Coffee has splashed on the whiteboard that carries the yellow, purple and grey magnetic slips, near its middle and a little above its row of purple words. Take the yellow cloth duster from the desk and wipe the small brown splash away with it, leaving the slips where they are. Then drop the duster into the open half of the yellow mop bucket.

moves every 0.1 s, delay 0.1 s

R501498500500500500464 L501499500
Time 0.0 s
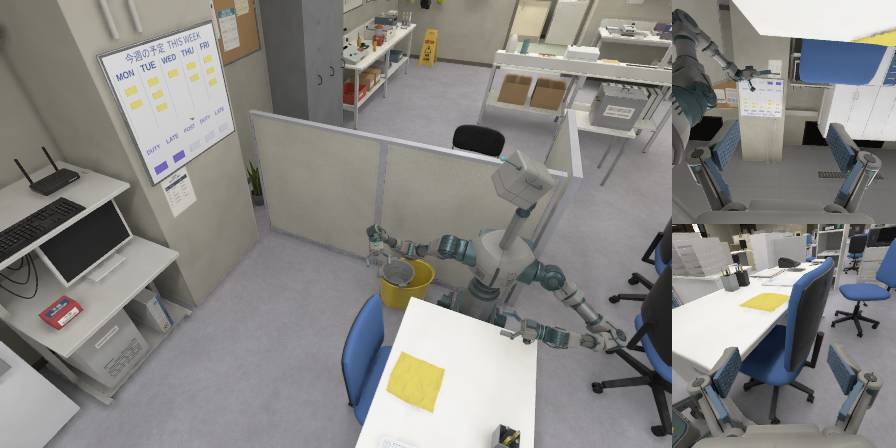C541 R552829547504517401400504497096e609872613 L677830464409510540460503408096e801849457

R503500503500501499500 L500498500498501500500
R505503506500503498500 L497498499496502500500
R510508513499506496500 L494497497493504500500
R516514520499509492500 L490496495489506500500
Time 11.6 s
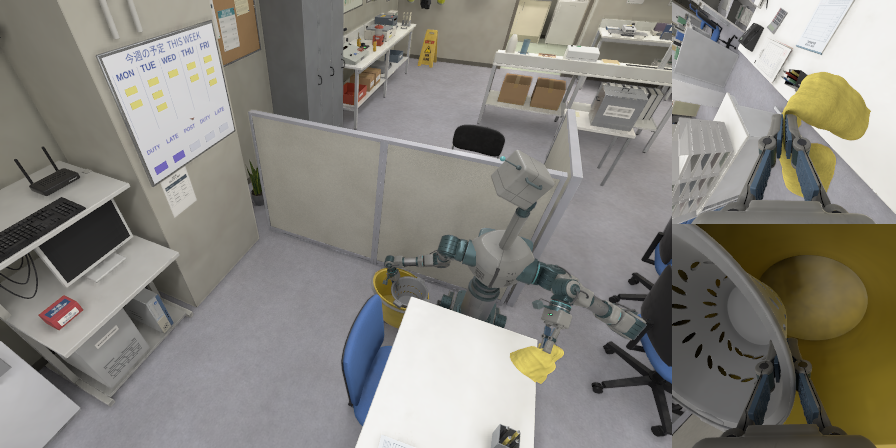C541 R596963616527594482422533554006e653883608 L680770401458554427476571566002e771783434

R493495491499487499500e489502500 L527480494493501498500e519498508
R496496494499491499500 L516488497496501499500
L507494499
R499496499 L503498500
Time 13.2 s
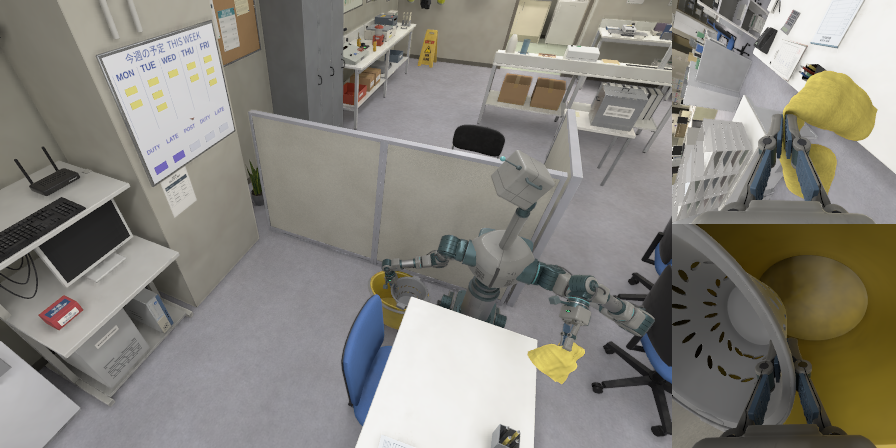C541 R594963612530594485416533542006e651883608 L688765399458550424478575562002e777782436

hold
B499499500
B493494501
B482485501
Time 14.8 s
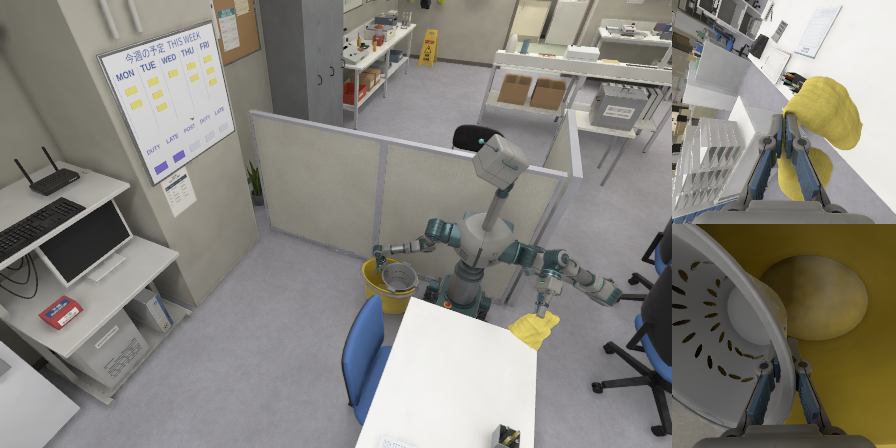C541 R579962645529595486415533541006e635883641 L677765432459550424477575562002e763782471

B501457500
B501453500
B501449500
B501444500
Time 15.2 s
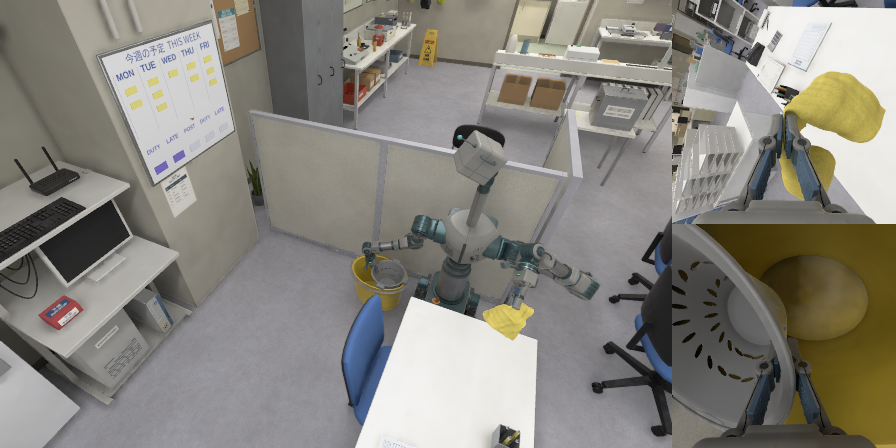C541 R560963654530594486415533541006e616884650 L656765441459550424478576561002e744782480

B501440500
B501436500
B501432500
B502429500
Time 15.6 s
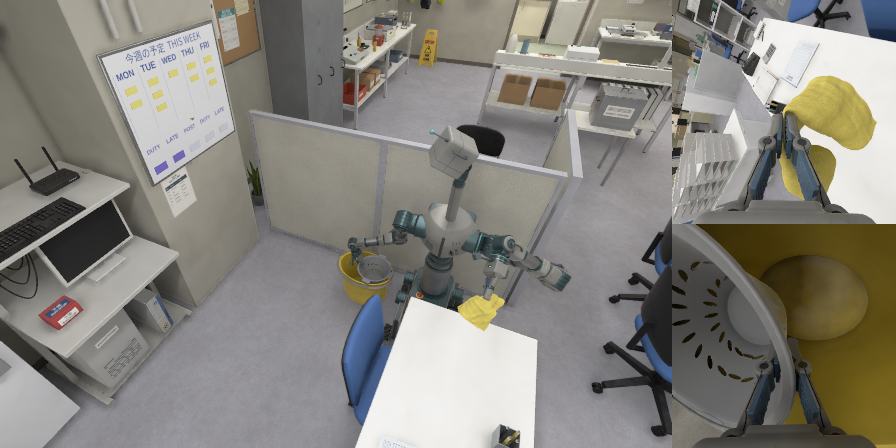C541 R535963665530594486415533541006e591883661 L632765452459550424477576562002e719782491

B502428500
B501428500
B501428500
B501429500
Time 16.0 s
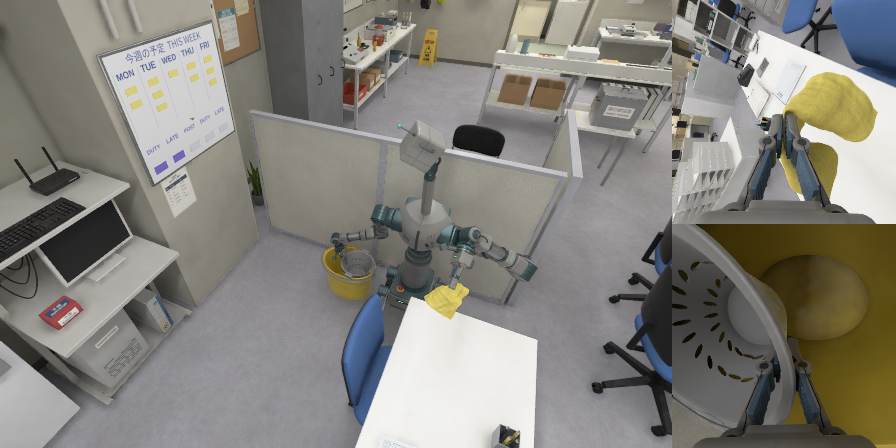C541 R506963678530594486415533541006e563883674 L603764465459550424478576561002e691782504

B502430500
B501433500
B501436500
B501440500
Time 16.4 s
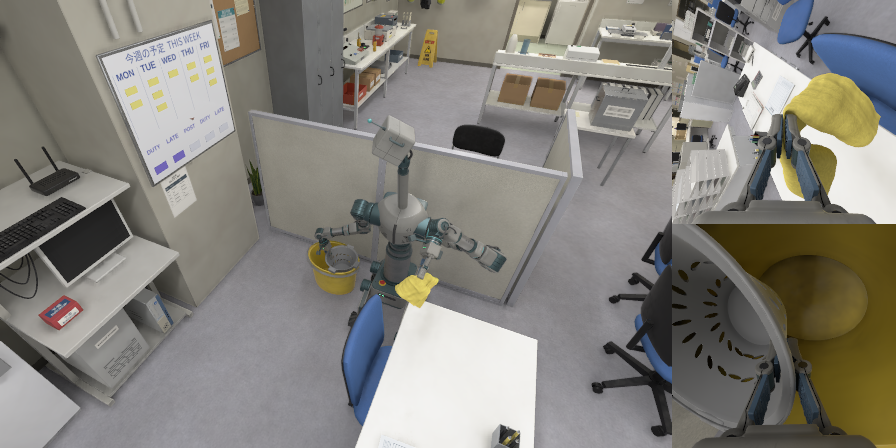C541 R479963690530594486415533541006e536883686 L575764478459550424478576561002e664782516

B501444500
B501450500
B501455500
B501462499
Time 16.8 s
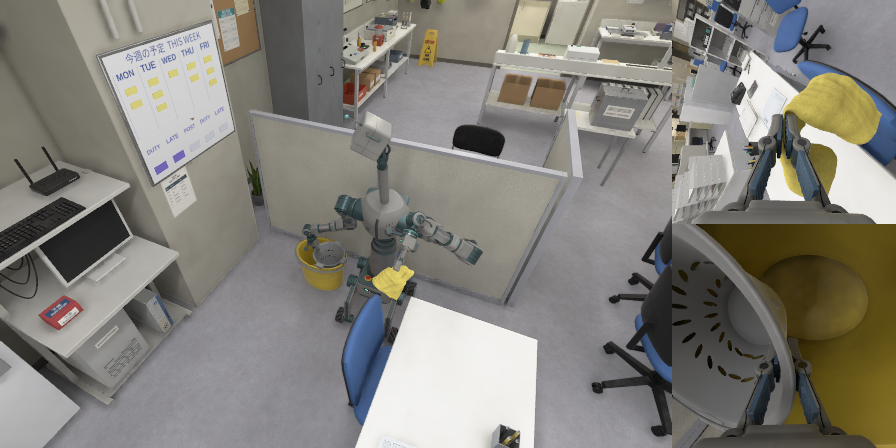C541 R459963699530594486415533541006e516883695 L555764487459550424478576561002e645783525

B500468499
B500476500
B501483501
B501490500
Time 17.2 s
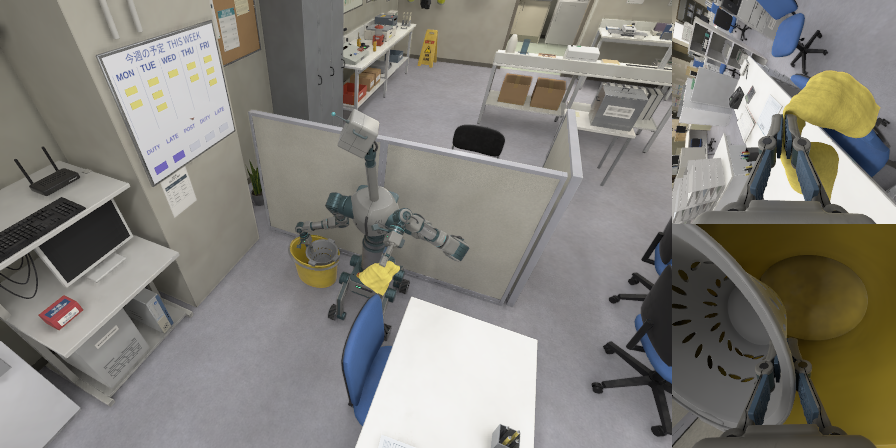C541 R449963704530594486415533541006e506883699 L545764492459550423478576561002e635783530

B502496498
B507497493
B517492485
B527486476
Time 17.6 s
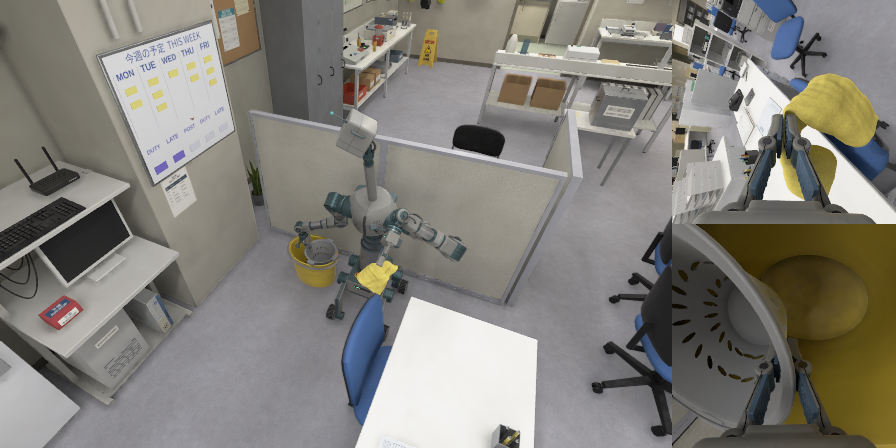C541 R447962704529594485416533543006e504883698 L540764489457550425478575562002e628783526

B537481467
B545477460
B551474454
B555472450
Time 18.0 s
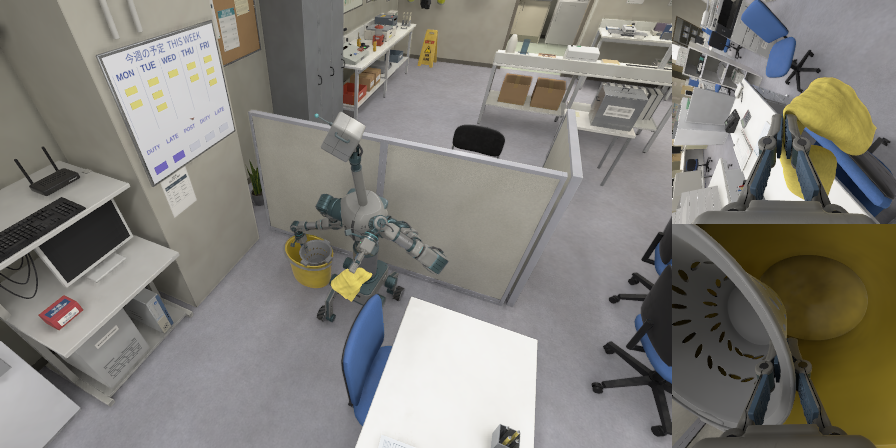C541 R437963704527594482422533552006e492883692 L504765480449550430486575564002e596782506

B558470447
B559470447
B558470447
B556471449
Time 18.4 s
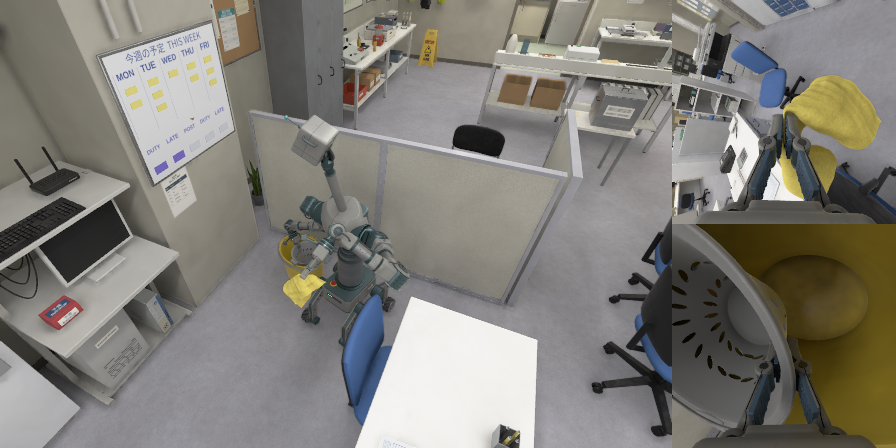C541 R424963706524594477431533564006e477883686 L454765474438550439497576565002e550782486

B551474453
B545477458
B538481465
B530485473
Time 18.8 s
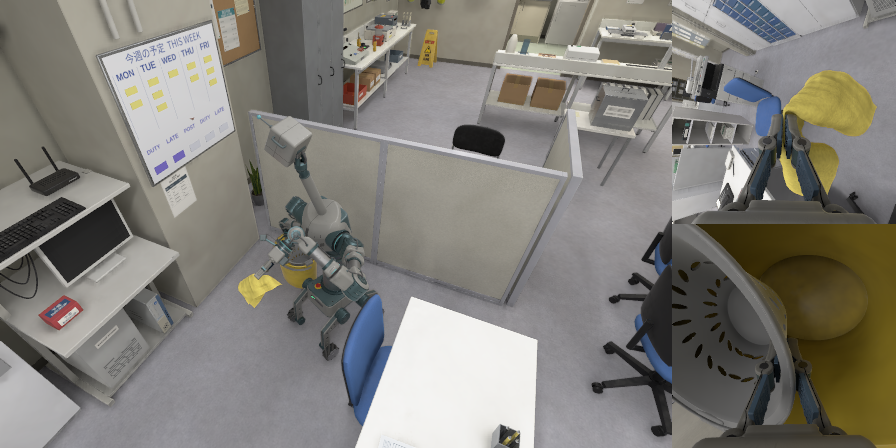C541 R414963710521594474440533573006e465883682 L414765476431550447505576565002e511782475

B520490482
B509496491
B502500496
B501502493
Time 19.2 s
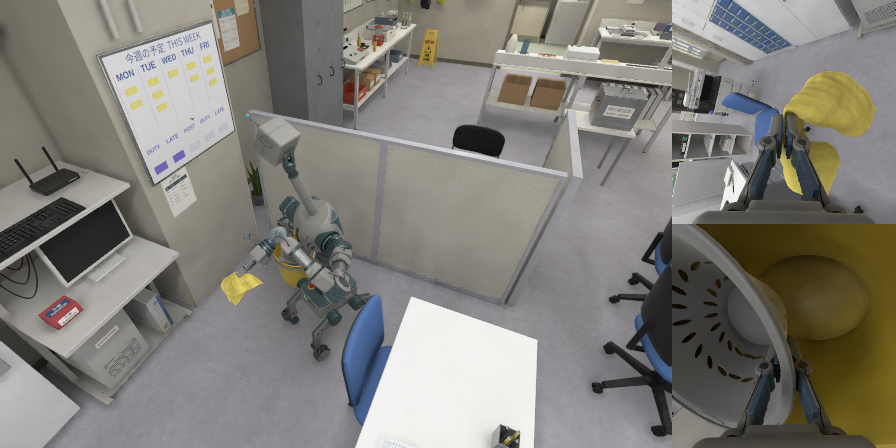C541 R412963711520594474443533575006e462883681 L403764478429550450507576565002e501783472

B502502485
B503502477
B505503469
B506504462
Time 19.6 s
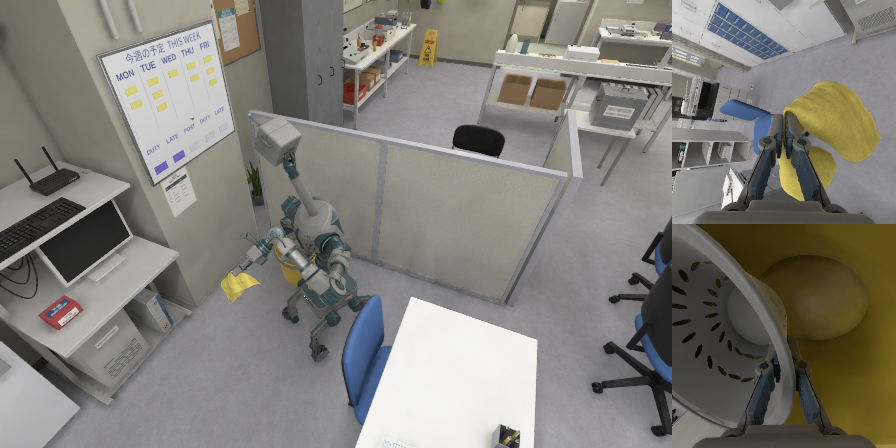C541 R418963714518594472447533578006e465883681 L395764481426550455512576564002e491783470

B507505456
B508506450
B509508443
B510508438
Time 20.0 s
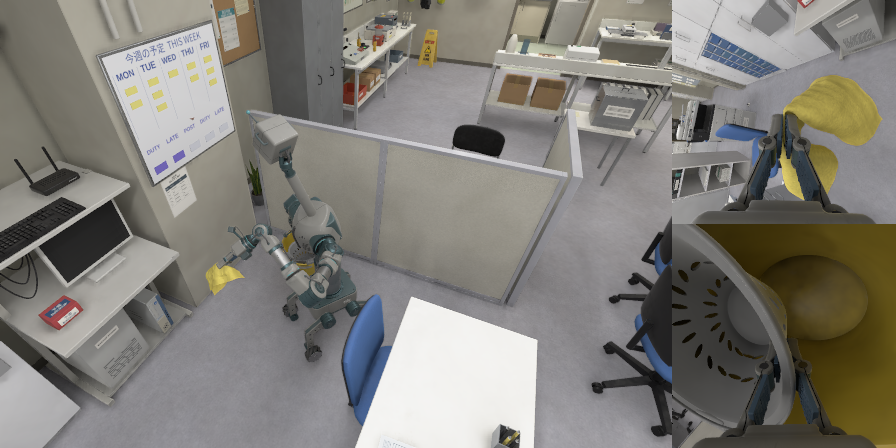C541 R433963719514594470460533585006e475883679 L375764492420550466521576562002e468782467

B511508433
B512508429
B512509425
B512509422
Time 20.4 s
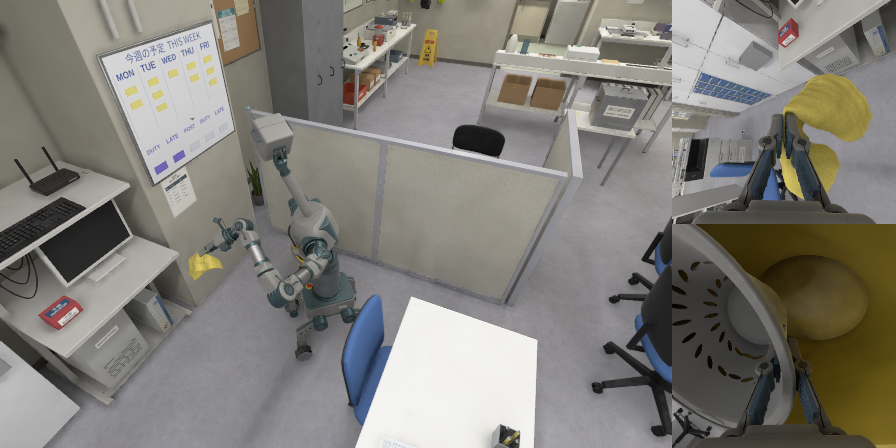C541 R454963721507594468479533592006e487883674 L350765513415550484534576556002e436782468

B513510419
B514510417
B514510416
B513509416
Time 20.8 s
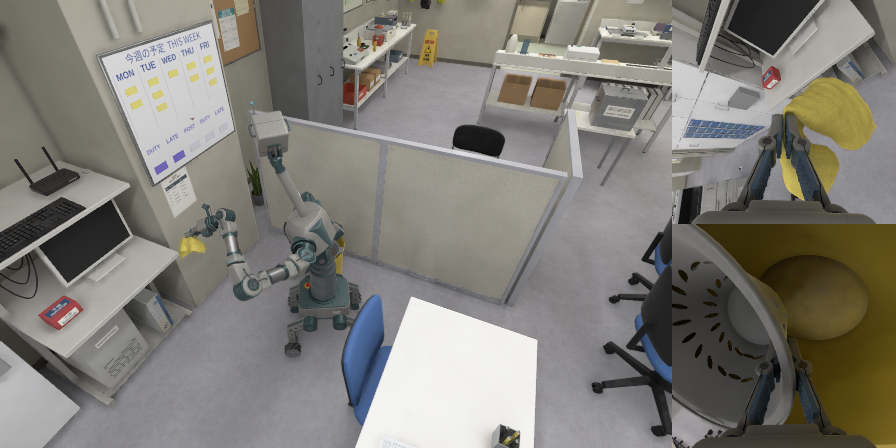C541 R480963719499594467502533594006e500883665 L327765542414550505546576546002e399782478

B513510416
B514510417
B514510418
B513509420
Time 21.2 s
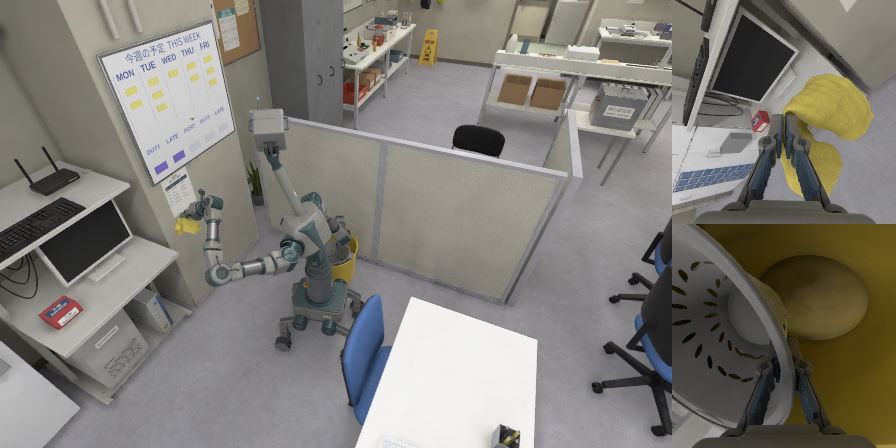C541 R504963710491594468525533591006e510883654 L312765577417550526556576533002e366782497

B512509423
B512508427
B511508431
B510508436
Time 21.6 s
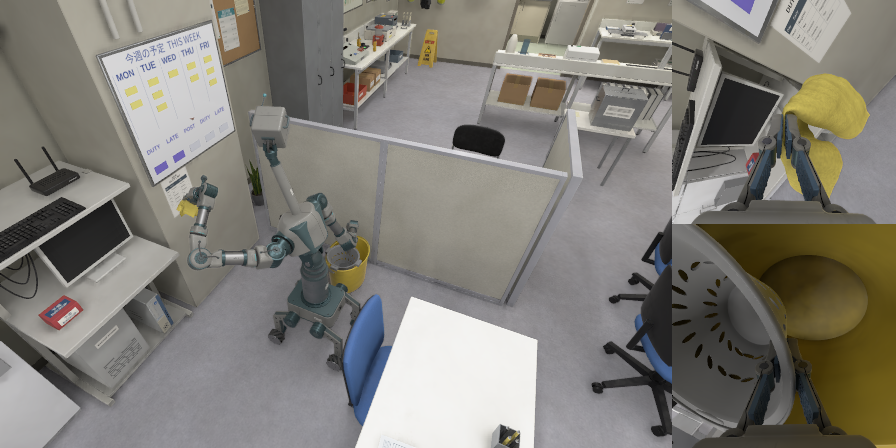C541 R523963698484594471545533583006e517883641 L307765611425550544562576520002e342782520

B509507441
B508506447
B507506454
B507505460
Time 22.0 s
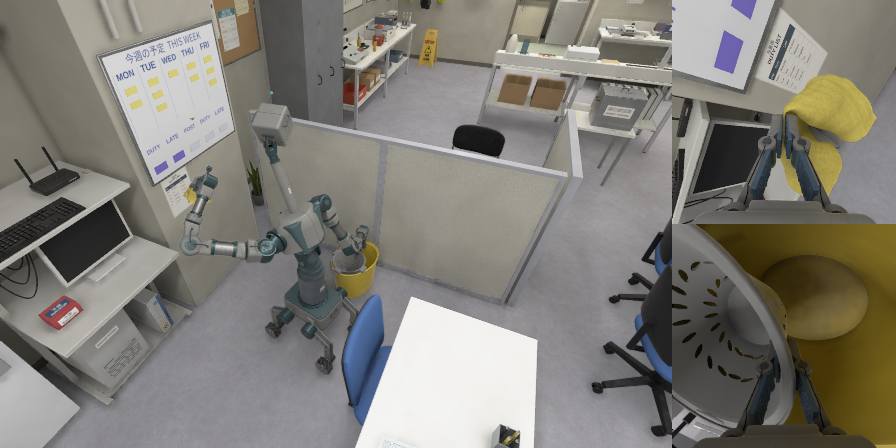C541 R536963686480594474558533575006e520883631 L308765635433550555565576509002e327782540

B506504466
B504503473
B503503481
B502502489
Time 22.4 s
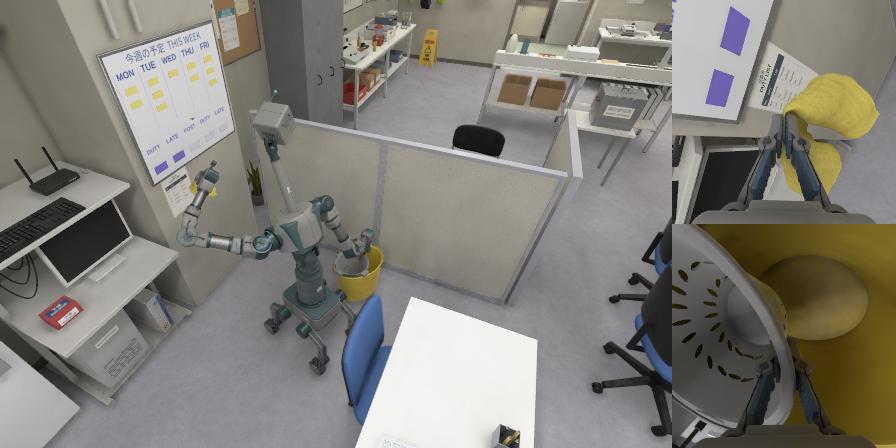C541 R541963680478594475564533570006e521883626 L310764648438550561565576504002e321782552

B501500494
B502495492
B507489481
B511481468
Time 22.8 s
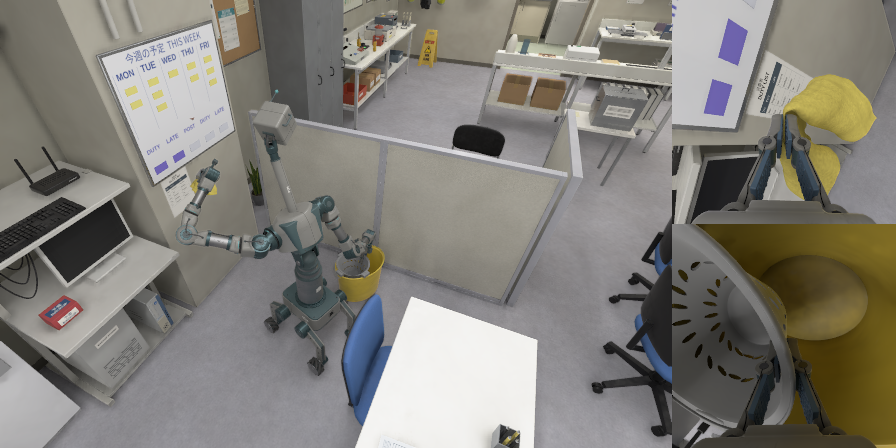C541 R544962678477594477566533568006e522883626 L311764653441550564566575502002e320782559

B515473456
B518467445
B521462436
B523459430
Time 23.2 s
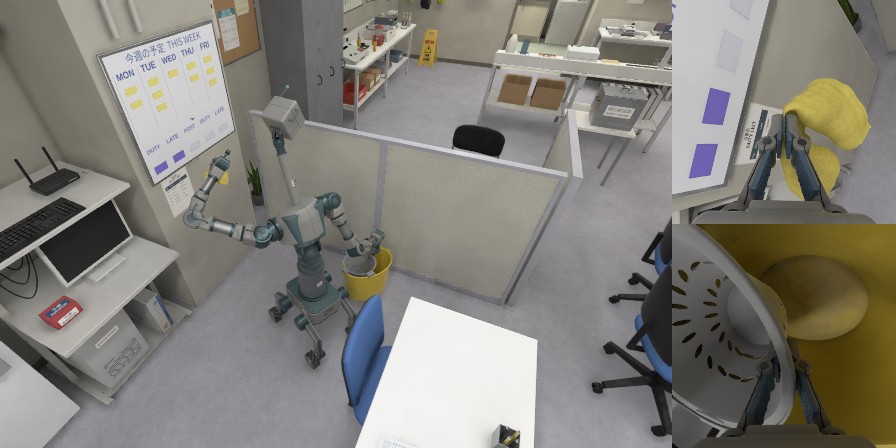C541 R561963679473594480576533556006e531884631 L328765692452550572565576491002e321782596

B524456426
B524456424
B524456424
B523458427
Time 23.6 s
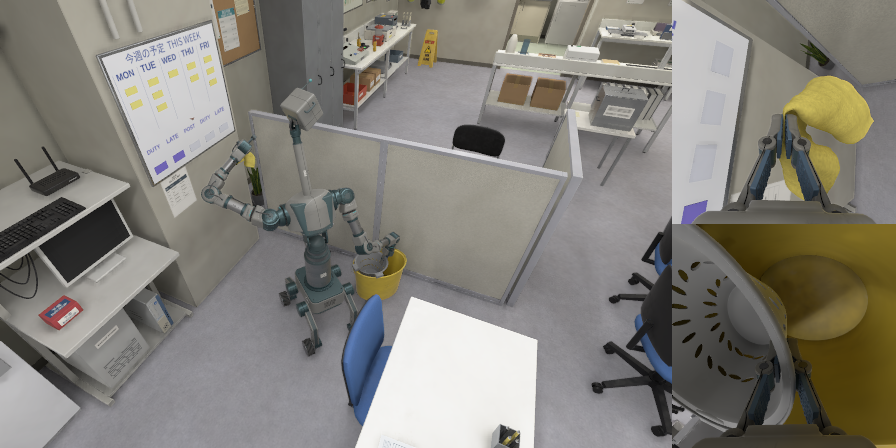C541 R584963674470594487587533538006e544883634 L360765739469550581561576477002e332782647

B521461433
B519465441
B517471450
B513478461
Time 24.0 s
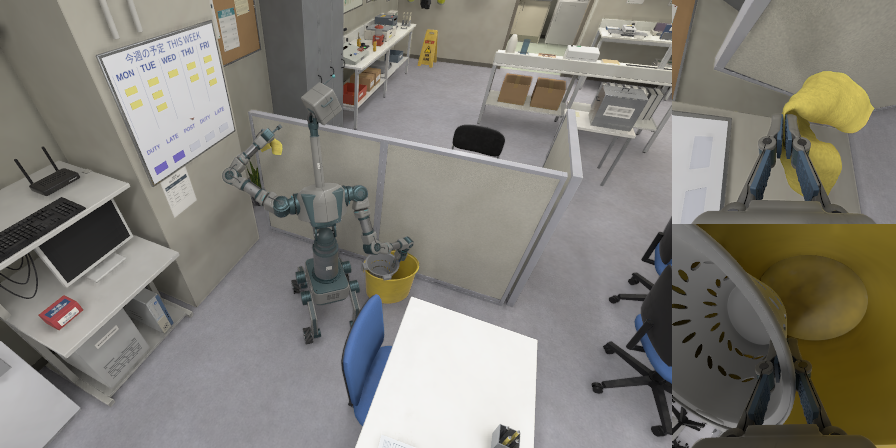C541 R603964667467594492592533521006e555883634 L394764771483550585556576466002e349782685

B509485474
B504493487
hold
hold
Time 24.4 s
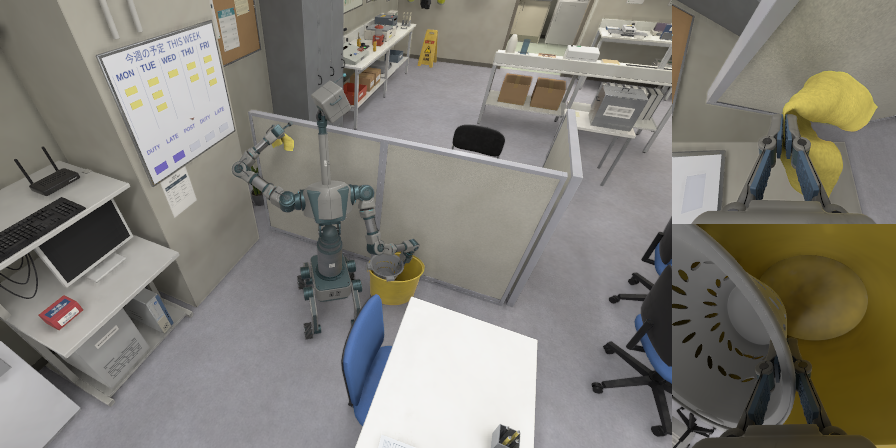C541 R607963664467594494593533517006e558883633 L404764779488550586554576464002e354783694

hold
hold
hold
hold
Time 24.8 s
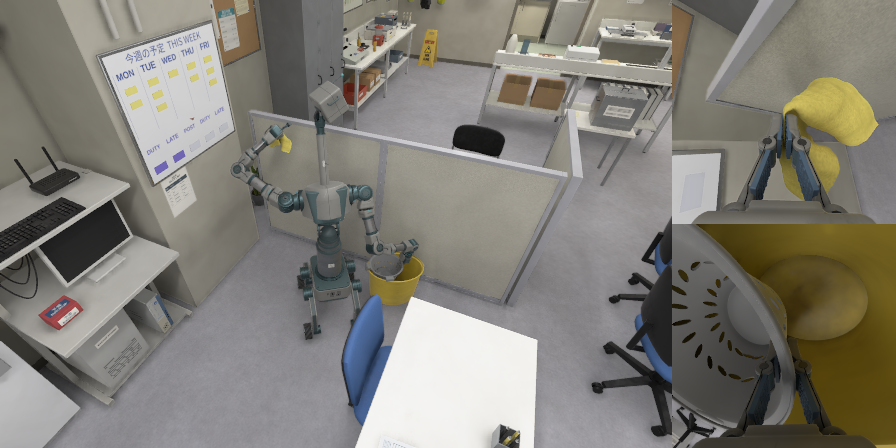C541 R606963664467594494593533517006e558883633 L403765778488550586554576464002e354783695

hold
hold
hold
R500495500500500500500
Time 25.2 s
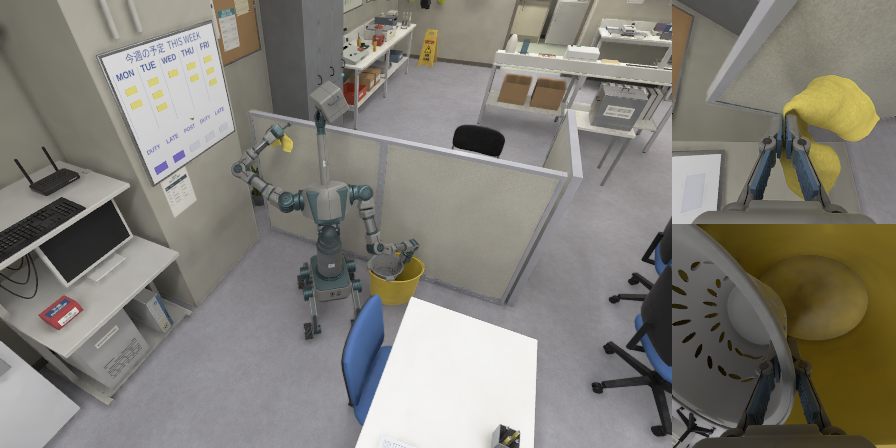C541 R607963664467594494593533517006e558883633 L404764778488550586554576464002e355782695

hold
hold
hold
hold
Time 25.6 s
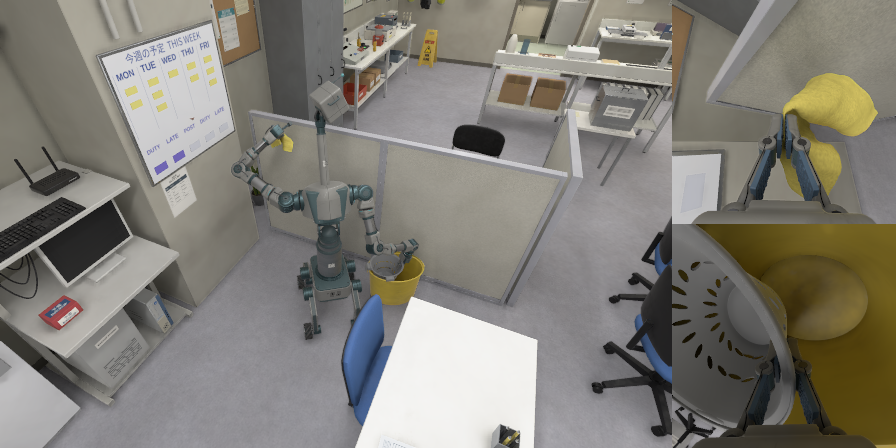C541 R607963664468595494593532517006e558883633 L404764778488550586554576464002e355782695

hold
hold
hold
hold
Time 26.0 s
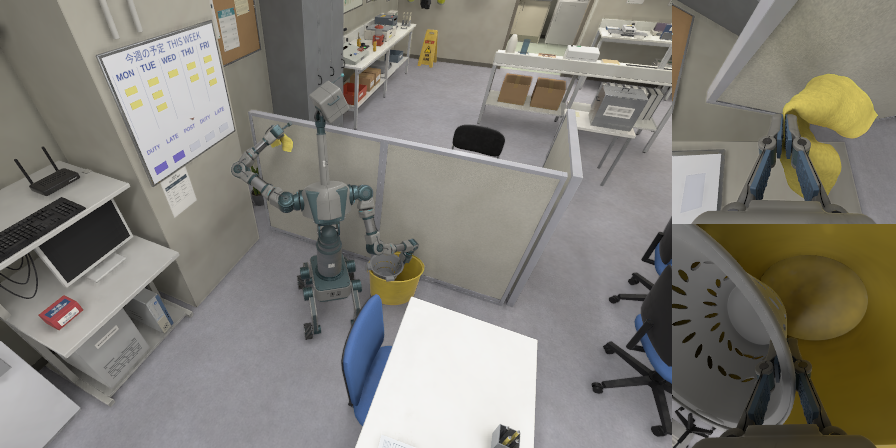C541 R607963664468595494593532517006e558883633 L403764778488550586554576464002e355782695

R509501500 L494497495500499501500
R519508502 L488495491501498503500
R526512503 L481491484501496504500
R527513503 L475489479502494506500
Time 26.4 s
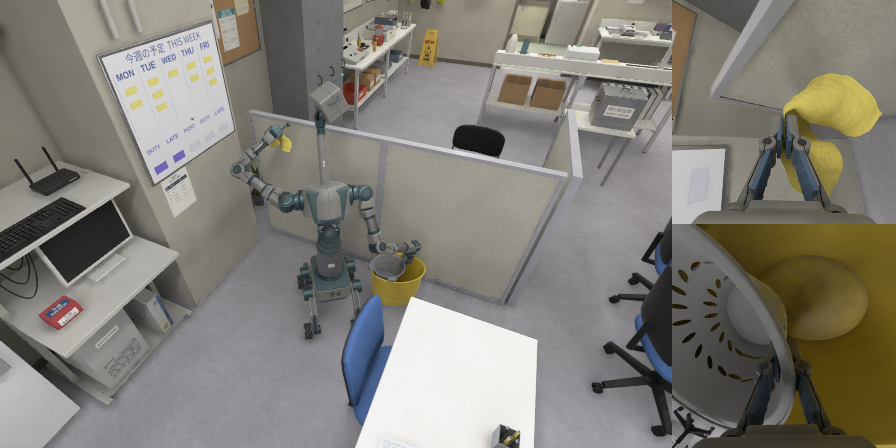C541 R613968665468594494593533517006e565884638 L399763775483549586553578466002e353782692

R529513503500500501500e532500528 L469487476502493507500
R528513503e533499530 L467487475502493508500
R524512503 L466486475502493508500
R519510502 L466487475501492508500
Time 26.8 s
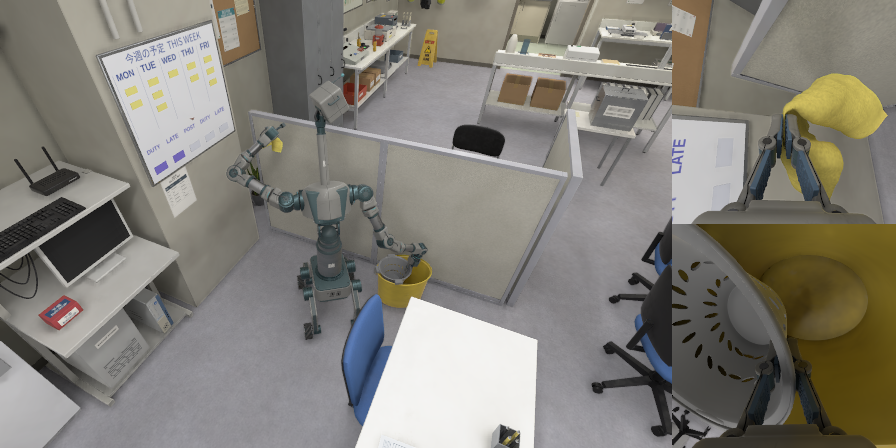C541 R625976666467594494593533517006e578883649 L386758765470543585546585474002e349783684

R512508501 L465486474502492507500
R505507500 L465486474502492508500
R501506500 L466487474502492508500e493502479
R500508500500500502540 L467487475502493508500
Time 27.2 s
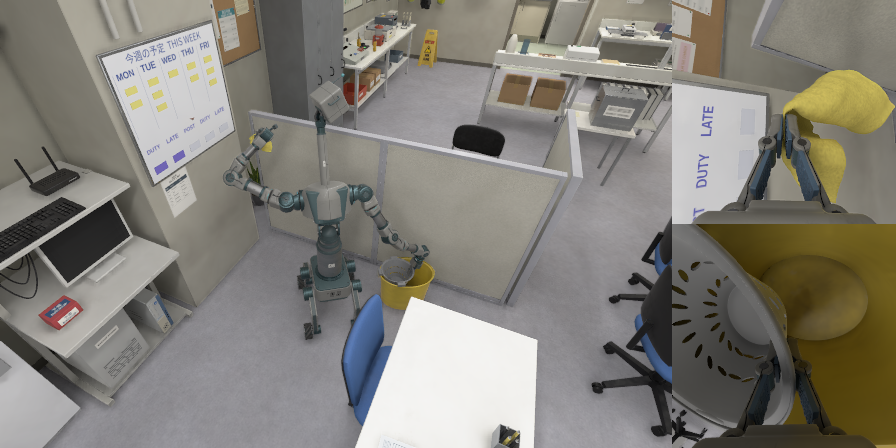C541 R628981666468594494593533517006e584881656 L372752754455537582539590481002e345784675

R499506500500500501540 L467486475502493508500
R499504501499500501540 L468485475502492508500
R500500500499500501530 L468485475502492508500
L468486474502492508500
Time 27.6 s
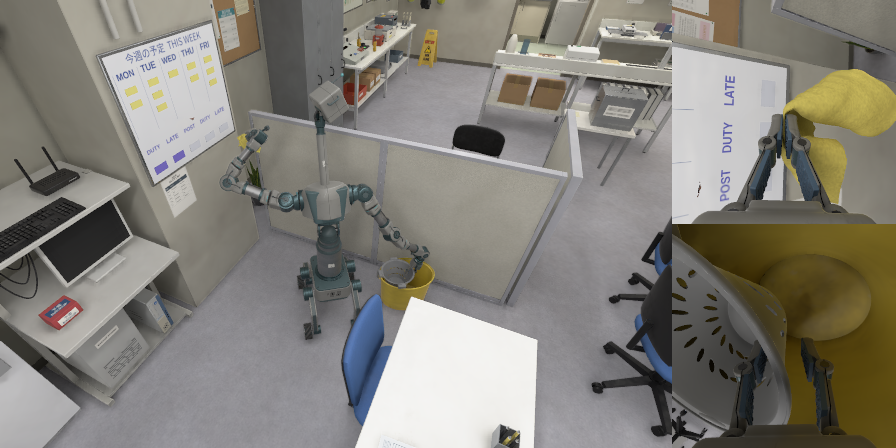C541 R628983666466594494592534517052e587880660 L357747744443529577530594487002e343786666

L468486474503492508500
R500497500 L468486474503493508500
R503487500 L468486474502493508500
R507475501 L468486474502492508500
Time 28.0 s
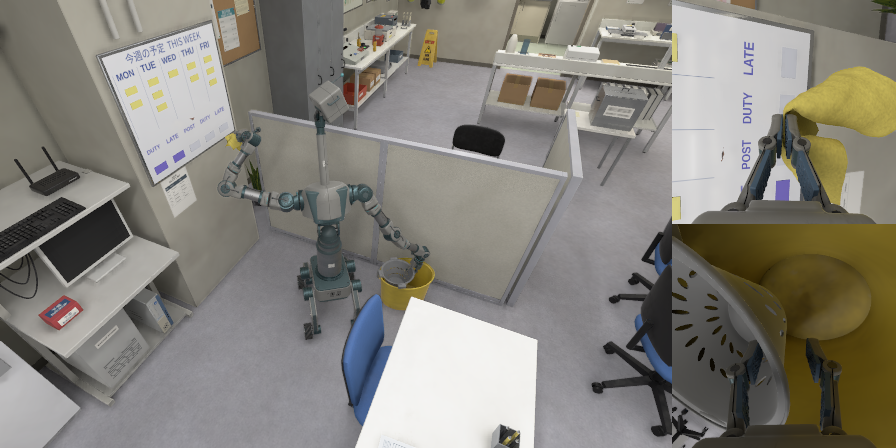C541 R629981667466594494592534517052e586880658 L344741733433519571520598492002e341791659

R511463502 L467485474503492508500
R510454502 L468485474503492508500
R500451500e486496467 L468486474502492508500
R486452498e477499465 L469486475502493508500
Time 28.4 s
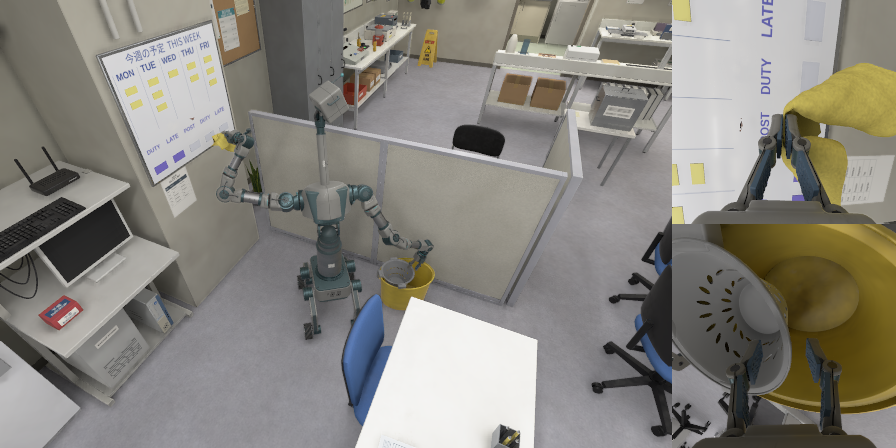C541 R632964667467594493593534517052e582879645 L330735722423509563509600497002e340795652

R477454496e477495462 L472488478502494507500
R474458495e481488462 L477489481502495506500
R477467495e488486468 L485492486502496504500
R483477497e495486477 L492495492
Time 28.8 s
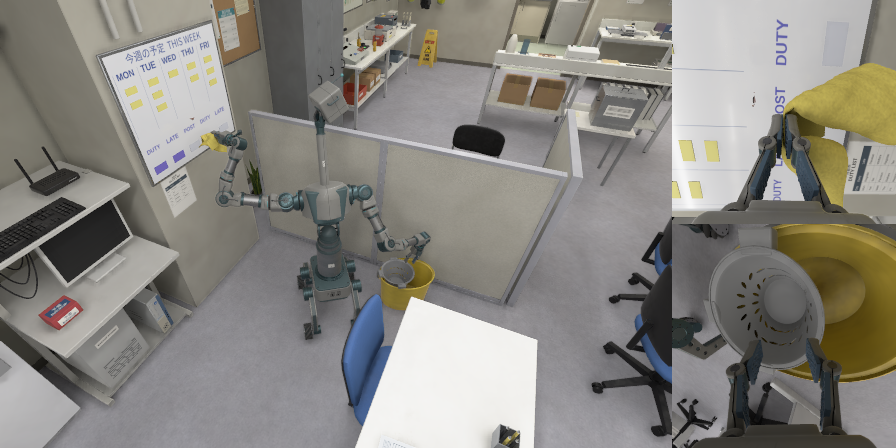C541 R622946665468594494593533517052e574875630 L319732714418501558501600500002e339798648

R491488499e499491488 L498497497500499501500
hold
L502498499
hold
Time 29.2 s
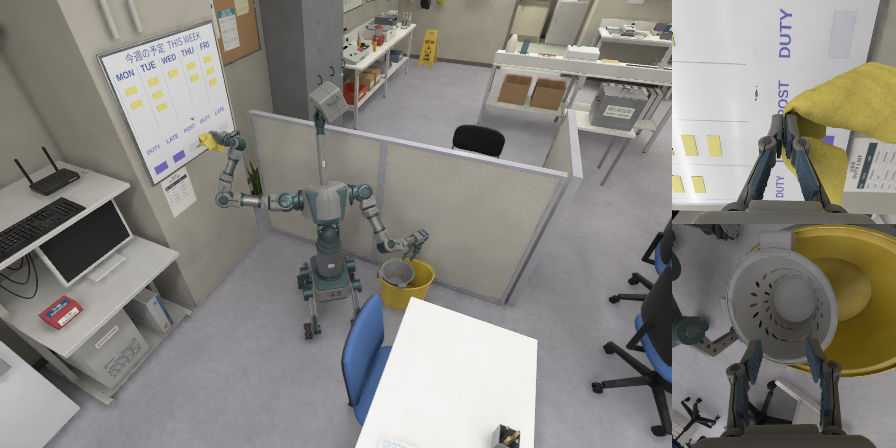C541 R620943665467594494593534517052e573873627 L319731714418500557500600500002e339798647

hold
hold
L502498499
R501500499 L503497499
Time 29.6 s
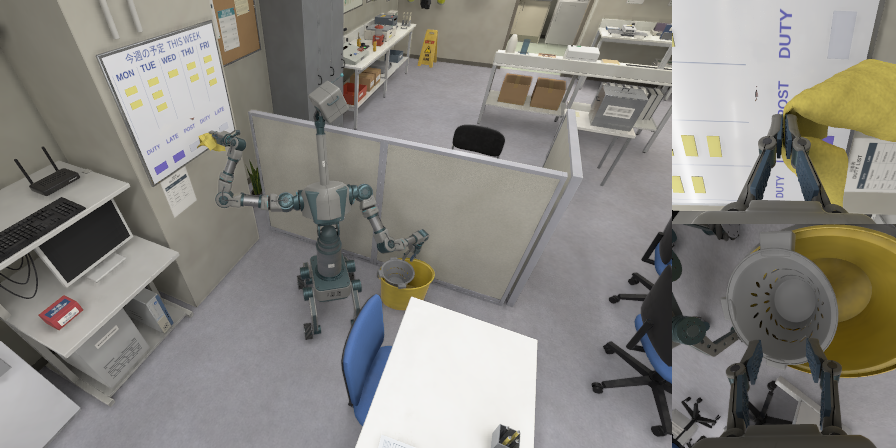C541 R620943665466594494592534517052e574873627 L319731714418500557500600500002e339798647

L503497499
hold
hold
hold
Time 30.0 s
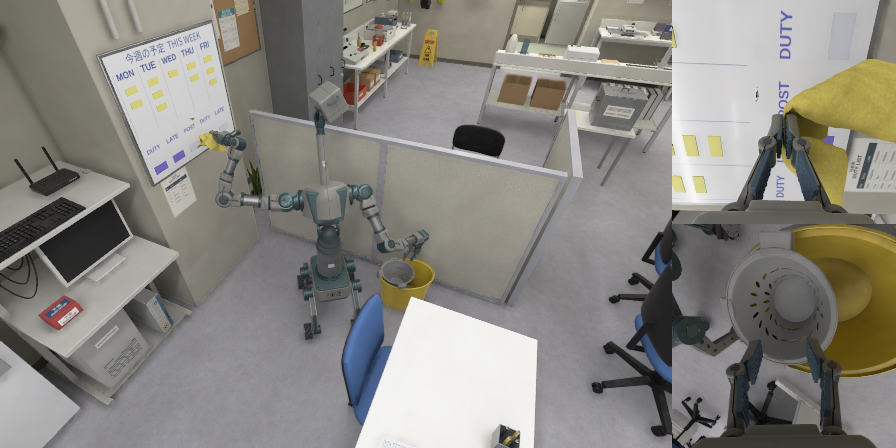C541 R620943665466594494592534517052e574873627 L319731714418500557500600500002e340798648

hold
hold
hold
hold
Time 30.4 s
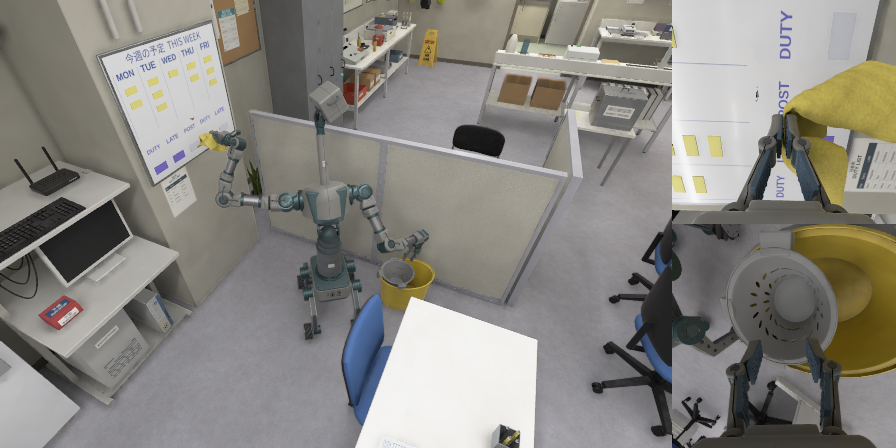C541 R620943665466594494592534517052e574873627 L319731714418500557500600500002e339798648

hold
hold
hold
hold
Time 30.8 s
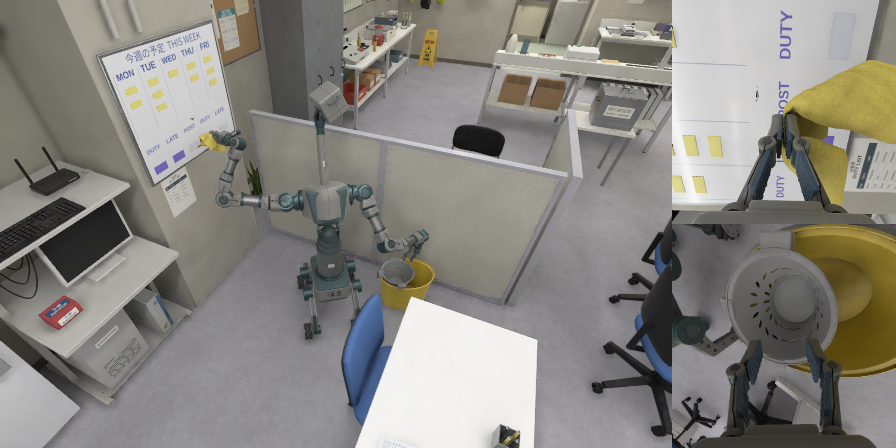C541 R620943665466594494592534517052e574873627 L319731714418500557500600500002e339798648

hold
hold
hold
L494498507
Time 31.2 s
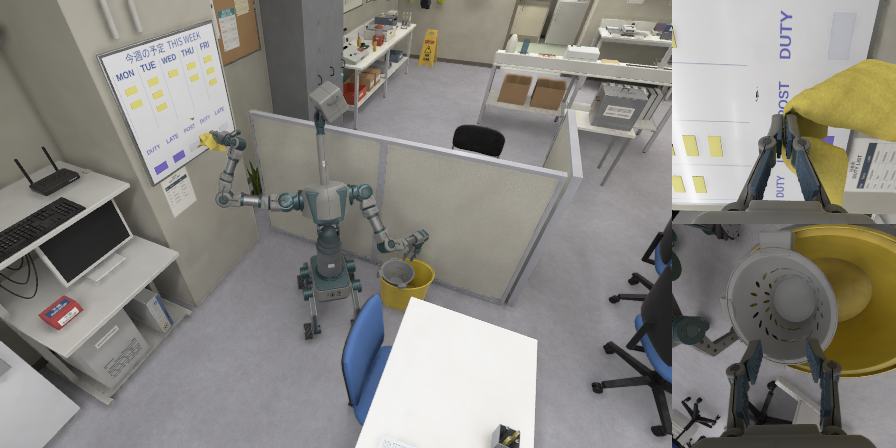C541 R620943665466594494592534517052e574873627 L319731714418500557500600500002e339798648

L485498515
L476498525
L471498529
L472497527501500501500
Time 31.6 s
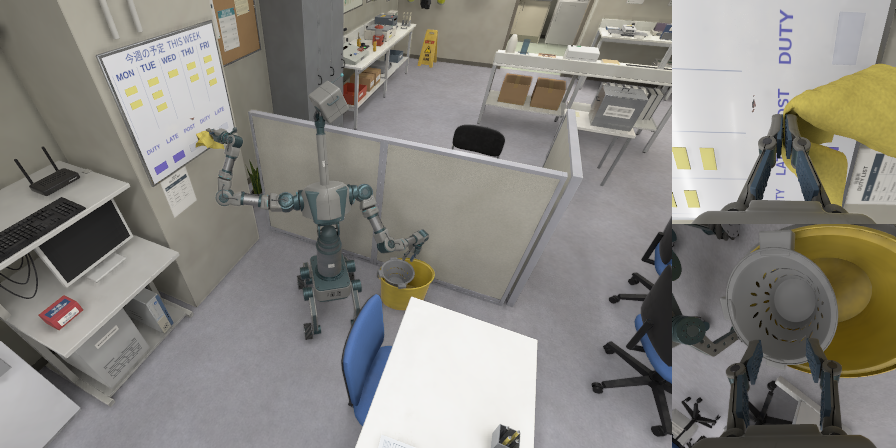C541 R620943665466594494592534517052e574873627 L309731724418501557501600499002e339797651

L475497521e501496507
L480497515e501495504
L484497509
L486497507
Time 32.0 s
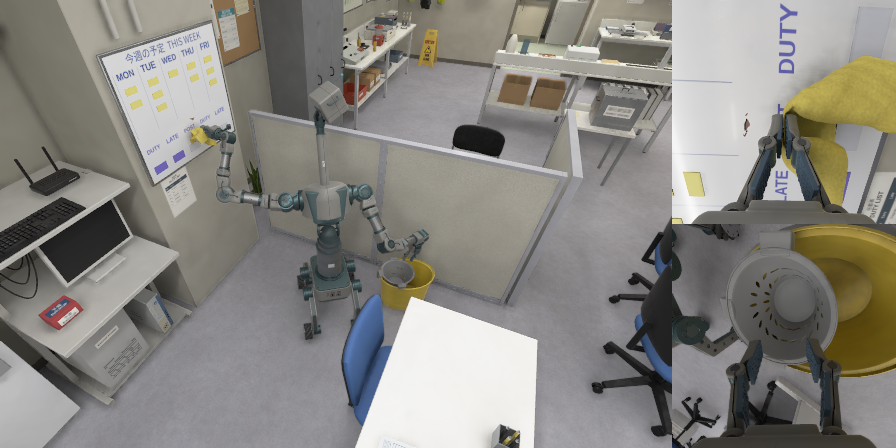C541 R620943665466594494592534517052e574873627 L300731731418500557500600500002e340795654

L486497506
L486497506
L487498505
L493498502
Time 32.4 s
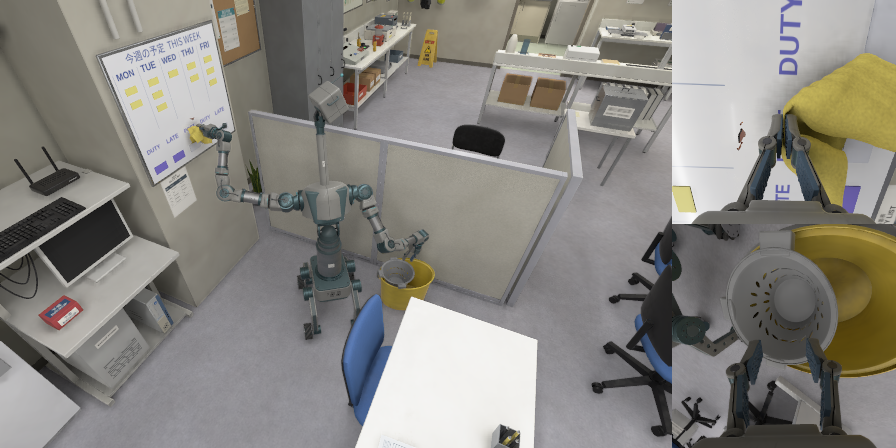C541 R620943665466594494592534517052e574873627 L293730734418500557500600500002e340794656

hold
hold
hold
L501498499
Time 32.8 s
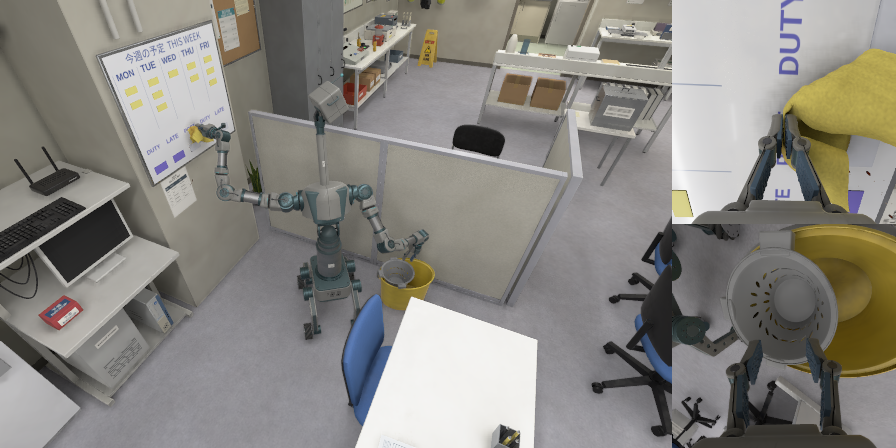C541 R620943665466594494592534517052e574873627 L293730735418500557500600500002e340794656

hold
hold
hold
hold
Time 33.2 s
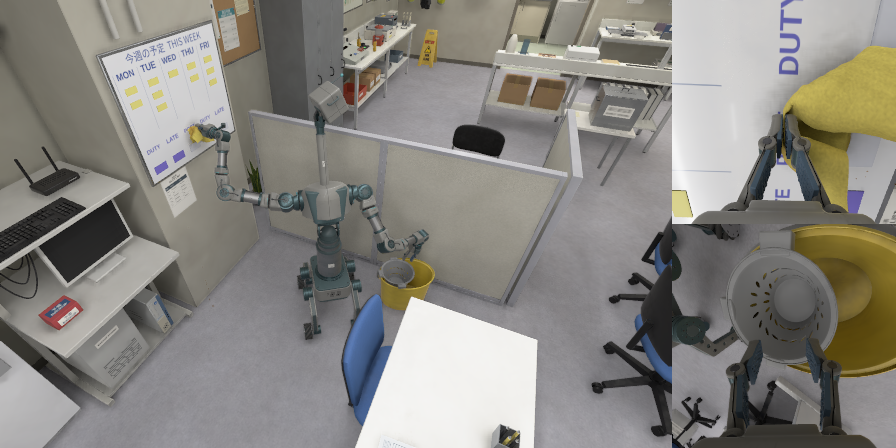C541 R620943665466594494592534517052e574873627 L292730735418500557500600500002e340794656

hold
L497492500
L493485500
L493482500
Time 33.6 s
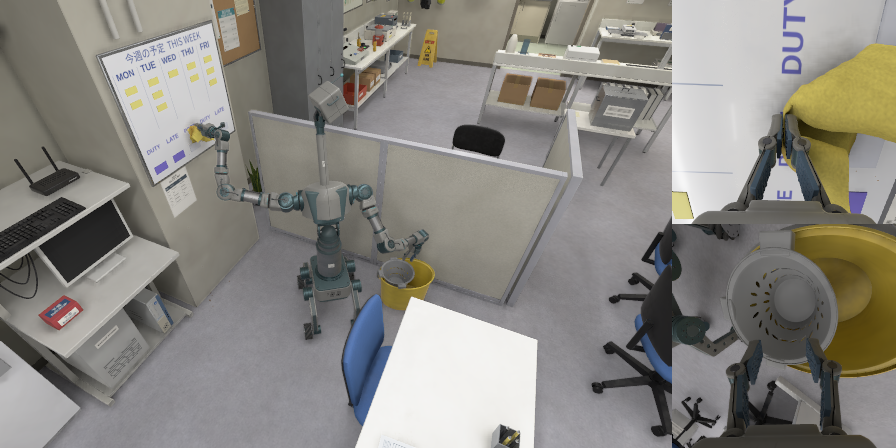C541 R620943665466594494592534517052e574873627 L291728735418500557500600500002e340793658

L495483500
L497483500
L499483499
L500482499
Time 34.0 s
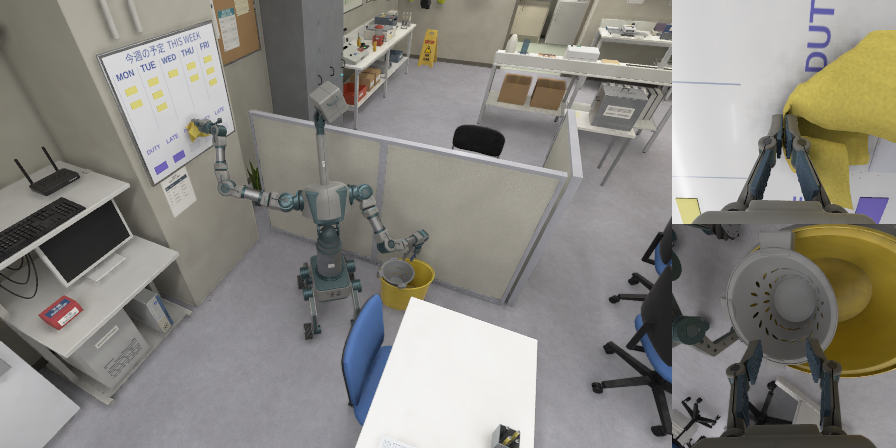C541 R620943665466594494592534517052e574873627 L289721735418500557500600499002e342788662

L499482500
L500483500
L500483499
L497481498
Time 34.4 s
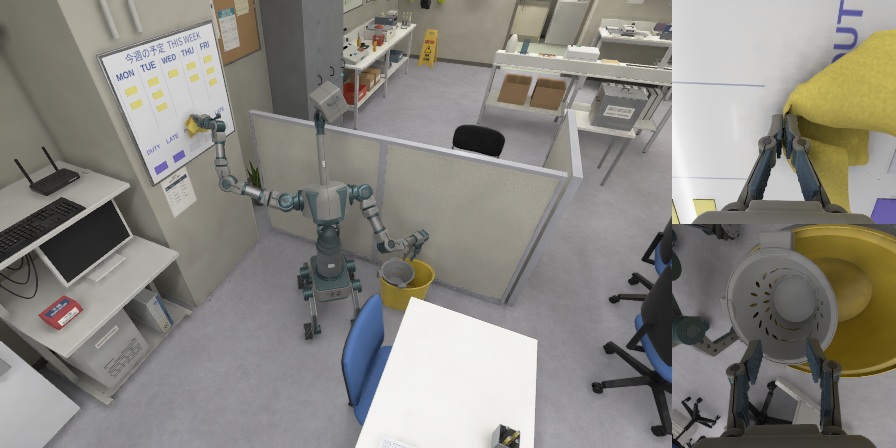C541 R620943665466594494592534517052e574873627 L288715735418500557500600499002e344783666

L496480497501500500500
L494485491
R500499500 L490493486
L489503483
